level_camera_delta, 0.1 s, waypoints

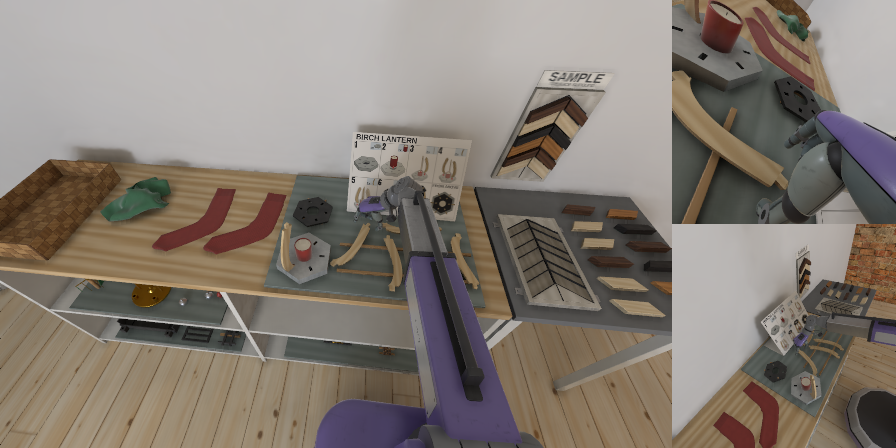R 111 796 698, -1 100 1, -90 -1 44, 43, tips 15 6 122, 15 91 122, 7 36 87, -9 31 78, -18 32 70. Base. Head 7 49. Camera 852, 0 75 66, 100 0 0

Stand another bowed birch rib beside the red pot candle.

R500500499500501501486t500508500i500491501m500500500r500500499l500500500 B500499500 E497499
